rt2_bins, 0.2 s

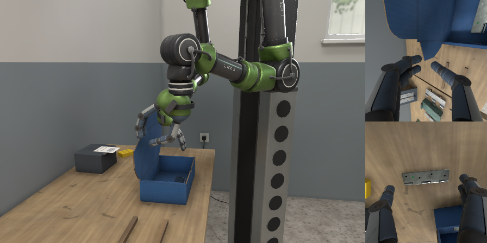R 233 -151 59, 1 4 -100, -81 59 2, 126, tips 0 -75 145, 12 74 146, -12 74 147. L 391 208 208, 51 -39 -77, -65 42 -64, 18, tips 0 18 146, 12 -17 147, -12 -17 147. Base. Camera 537 850 396, -34 -91 -22, -94 35 0

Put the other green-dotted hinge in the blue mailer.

0 129 129 128 128 128 128 0 128 128 128 128 128 128 128 128 128 128 128 128 128 128 128 218 128 128 128 128 128 128 128 128 128 128 128 128
